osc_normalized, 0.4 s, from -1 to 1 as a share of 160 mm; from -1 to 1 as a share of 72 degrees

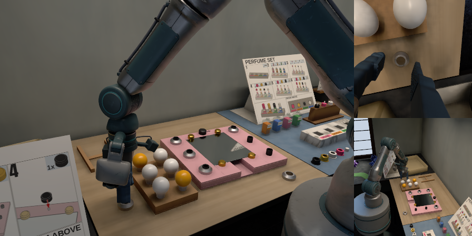R 346 433 51, -9 4 -99, -93 36 10, 57. Base. Camera -226 569 514, 83 -40 -39, -42 -91 4

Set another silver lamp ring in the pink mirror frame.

[0.027, -0.008, -0.214, 0.000, 0.000, 0.000, -0.28, 0.000, 0.000, 0.000]
